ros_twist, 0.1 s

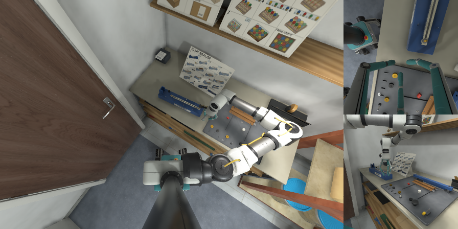R 397 -295 93, 1 1 -100, 64 -77 0, 39, tips 0 -25 200, 23 13 200, -22 13 199. Base. Camera 44 -11 1103, 36 0 -93, -3 -100 0

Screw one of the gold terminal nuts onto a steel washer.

twist: {linear: {x: -0.108, y: -0.139, z: -0.087}, angular: {x: -0.09, y: -0.02, z: 1.49}}
gripper: {position: 0.034}
thumb: {thumb_x: 0.000, thumb_y: 0.003, thumb_z: 0.020}
index: {index_x: 0.025, index_y: 0.020, index_z: 0.020}
middle: {middle_x: -0.031, middle_y: 0.017, middle_z: 0.020}
cmd_vel: {linear: {x: 0.000, y: 0.000}, angular: {z: 0.00}}
